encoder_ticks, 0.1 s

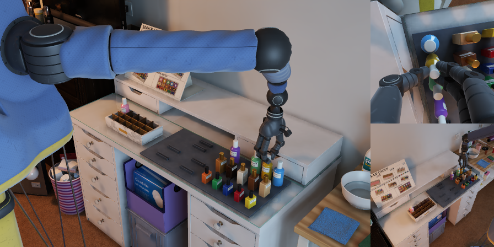R joints 94 58 -126 83 -59 7 -42, 745 -601 117, -3 2 -100, -92 38 3, 9, tips 0 -16 177, 15 16 178, -15 14 178. Torso joints 830. Base. Camera -639 -1132 1136, 71 48 -51, 55 -83 -1
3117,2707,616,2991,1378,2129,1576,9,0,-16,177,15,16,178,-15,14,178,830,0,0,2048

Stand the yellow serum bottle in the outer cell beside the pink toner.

3128,2713,619,3000,1367,2128,1576,0,0,-7,173,15,7,176,-15,8,176,830,0,0,2048
